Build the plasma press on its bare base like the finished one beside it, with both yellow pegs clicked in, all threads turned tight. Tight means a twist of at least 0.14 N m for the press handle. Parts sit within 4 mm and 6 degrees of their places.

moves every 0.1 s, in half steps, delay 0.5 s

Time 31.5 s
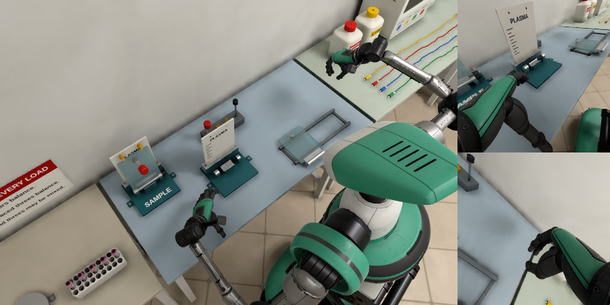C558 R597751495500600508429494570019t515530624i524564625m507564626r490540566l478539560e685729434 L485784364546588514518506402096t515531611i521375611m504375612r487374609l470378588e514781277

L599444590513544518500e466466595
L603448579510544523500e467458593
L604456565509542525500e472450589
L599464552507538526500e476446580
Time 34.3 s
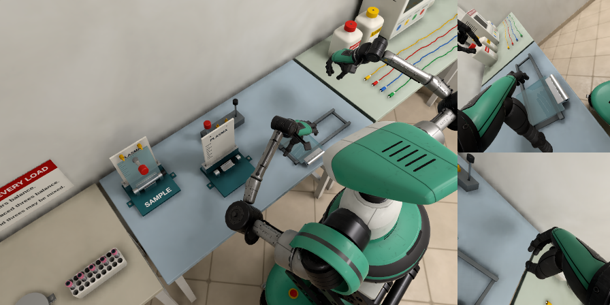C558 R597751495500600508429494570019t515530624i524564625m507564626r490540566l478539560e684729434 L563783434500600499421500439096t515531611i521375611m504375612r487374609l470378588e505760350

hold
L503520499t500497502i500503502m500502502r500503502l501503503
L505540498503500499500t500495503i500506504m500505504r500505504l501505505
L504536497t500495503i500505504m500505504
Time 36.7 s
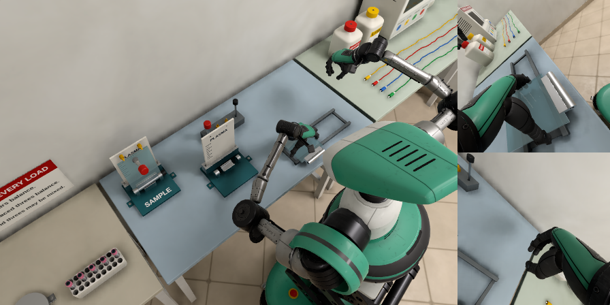C558 R597751495500600508429494570019t515530624i524564625m507564626r490540566l478539560e684729434 L568793438500600501421501439096t516518620i521386619m504389623r487388619l472395602e510764352

L438464463528500524500
L435470464526500523500
L433472465526500523500t496485503m501509501r501507502
L431476464526500523500
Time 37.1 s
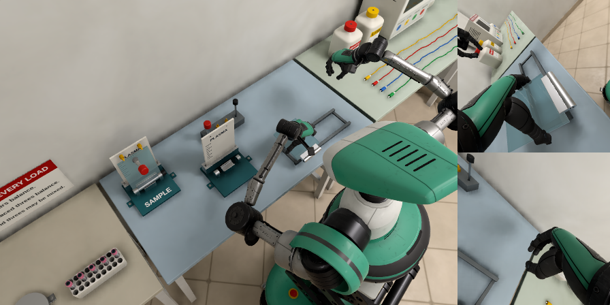C558 R597751495500600508429494570019t515530624i524564625m507564626r490540566l478539560e684729434 L561782435490598514421501439096t516518620i521386619m504389623r487388619l472395602e505761349

L431478464529500522500
L430480466528500524500
L429482467526500523500t495487503i499509503r501508503
L427484471528498524500
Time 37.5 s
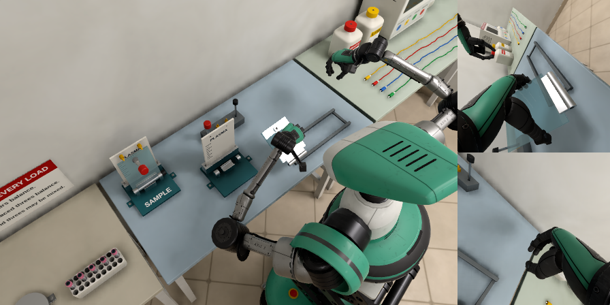C558 R597751495500600508429494570019t515530624i524564625m507564626r490540566l478539560e685729434 L546774428473590535421500439096t516518620i521386619m504389623r487388619l472395602e494758335

L426488473528498524500
L423488475528500524500
L421492479528500524500r501509503
L422494484528500524500
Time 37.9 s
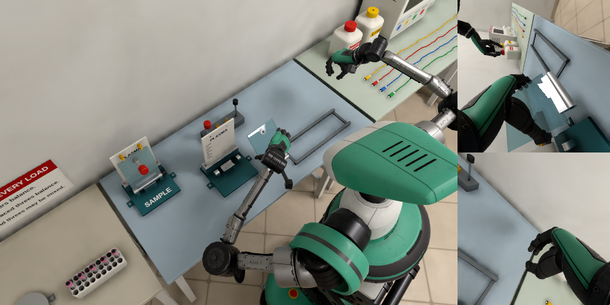C558 R597751495500600508429494570019t515530624i524564625m507564626r490540566l478539560e685729434 L532769422461576551421500438096t516518620i522386619m504388623r488387619l472395602e488757317

L422498489526500523500
L424502499527500521500
L429506506526498520500
L445508510520498517500t495487503r500510503
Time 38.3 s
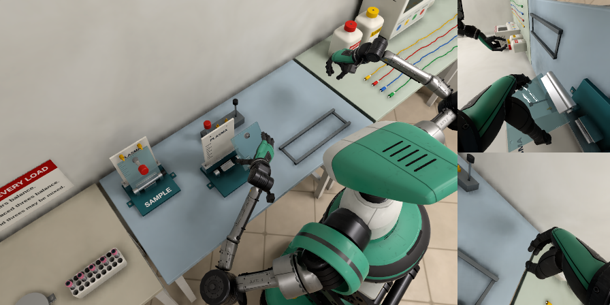C558 R597751495500600508429494570019t515530624i524564625m507564626r490540566l478539560e685729434 L513765417447553567422500438096t516518620i521387619m504389623r488388619l472395602e487756297

L463508510514500512500
L483502507508500506500
L496500503
Lt494488503i500508503r501510503
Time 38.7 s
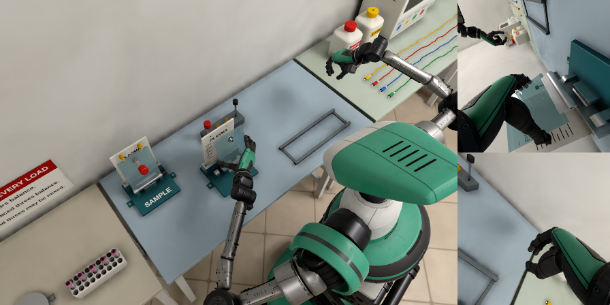C558 R597751495500600508429494570019t515530624i524564625m507564626r490540566l478539560e685729434 L496765416441529575422501438096t516518620i521387619m504389623r488388619l472395602e490754283

hold
hold
L500498500
L502500501
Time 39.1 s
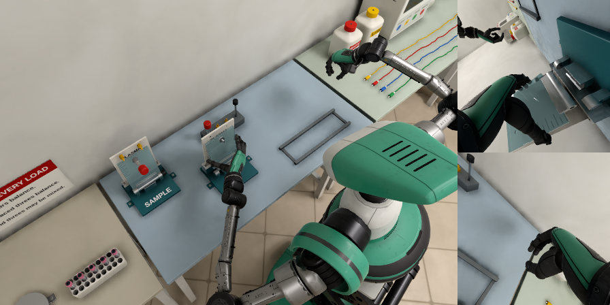C558 R597751495500600508429494570019t515530624i524564625m507564626r490540566l478539560e685729434 L489766418439517577422500437096t516518620i521387619m504389623r487388619l472395602e492757282

L503502504501500498500
L502506505505500496500
L503508506505500496500
L503506504
L502504501501500498500
